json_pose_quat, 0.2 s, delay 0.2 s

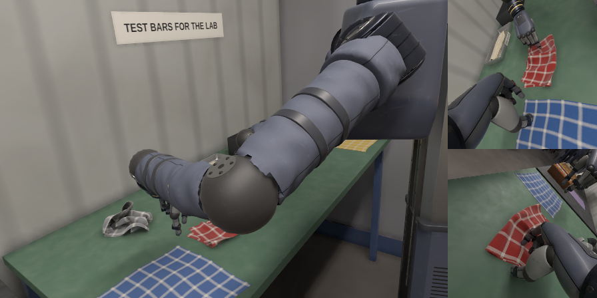R 402 -107 20, 0 2 -100, 15 99 2, 29, tips 15 16 125, 15 78 126, 6 43 74, -10 40 66, -21 39 60. L 492 172 112, 0 1 -100, -13 99 1, 22, tips 15 -21 124, 15 -72 126, 7 -44 74, -10 -40 66, -21 -39 59. Base. Camera 156 809 530, 29 -90 -31, -96 -28 -9
{"right": {"position": [0.402, -0.107, 0.020], "rotation": [0.001, -0.075, -0.997, -0.009], "gripper": 0.029, "thumb": [0.015, 0.016, 0.125], "index": [0.015, 0.078, 0.126], "middle": [0.006, 0.043, 0.074], "ring": [-0.010, 0.040, 0.066], "little": [-0.021, 0.039, 0.060]}, "left": {"position": [0.492, 0.172, 0.112], "rotation": [0.003, -0.066, 0.998, 0.004], "gripper": 0.022, "thumb": [0.015, -0.021, 0.124], "index": [0.015, -0.072, 0.126], "middle": [0.007, -0.044, 0.074], "ring": [-0.010, -0.040, 0.066], "little": [-0.021, -0.039, 0.059]}, "base": [0.000, 0.000, 0.000]}

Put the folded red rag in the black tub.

{"right": {"position": [0.402, -0.107, 0.011], "rotation": [0.001, -0.074, -0.997, -0.010], "index": [0.016, 0.078, 0.125], "little": [-0.022, 0.039, 0.060]}, "left": {"position": [0.491, 0.171, 0.112], "index": [0.015, -0.072, 0.125], "ring": [-0.010, -0.040, 0.065]}}
